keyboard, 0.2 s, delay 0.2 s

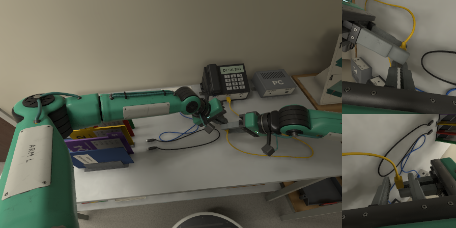R 188 554 331, -70 66 28, -70 -71 -6, 36. L 177 551 363, 71 71 7, -70 71 -6, 7. Base. Camera 643, -4 80 59, 100 5 0

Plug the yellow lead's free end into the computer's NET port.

R> x36 L> x7
